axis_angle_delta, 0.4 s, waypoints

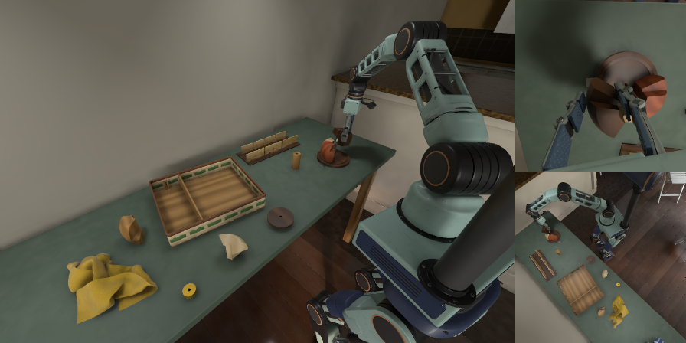R 579 -295 116, -1 -1 -100, -52 86 0, 53. Base. Camera -120 544 643, 72 -36 -60, -46 -89 -1

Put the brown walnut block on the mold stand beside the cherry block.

position: 0.0 0.1 -1.1; rotation: -0.38 -0.76 -0.53 0.2; gripper: 5.1
base: 0.0 0.0 0.0
